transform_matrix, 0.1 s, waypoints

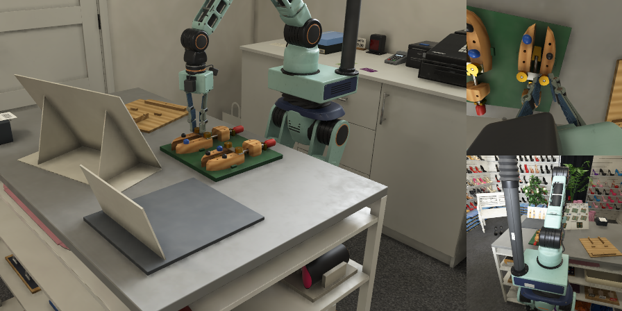R 524 -5 71, -1 0 -100, 39 -92 -1, 22. Base. Camera 1462 1218 638, -61 -68 -40, -75 66 1
matrix: 0.920 0.392 -0.014 0.524 0.392 -0.920 0.003 -0.005 -0.011 -0.008 -1.000 0.071; gripper: 0.022
base: 0.000 0.000 0.000

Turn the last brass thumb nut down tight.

matrix: 0.998 -0.059 -0.014 0.526 -0.059 -0.998 0.001 -0.005 -0.014 0.000 -1.000 0.070; gripper: 0.012
base: 0.000 -0.001 0.000
